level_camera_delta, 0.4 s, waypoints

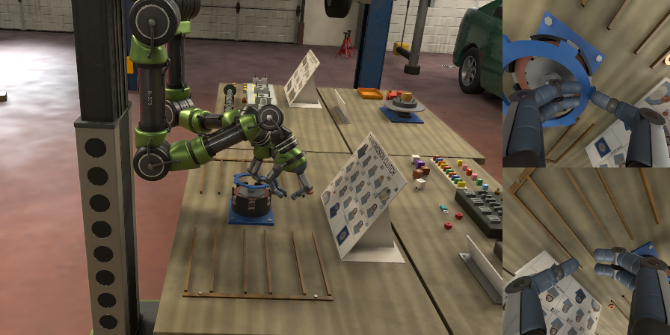R 137 644 1287, 0 100 0, -88 0 48, 19, tips 0 -18 130, 12 17 131, -12 18 131. L 87 715 1560, 6 100 3, 86 -7 50, 12, tips 0 15 128, 12 -15 131, -12 -15 131. Base. Camera 1650, 2 40 92, 100 -5 0

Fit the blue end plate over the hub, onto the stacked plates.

R500500500500500500499t500500500i500500500m500500500 L501510501500500500488t500485491i500513493m500513493 B500500500
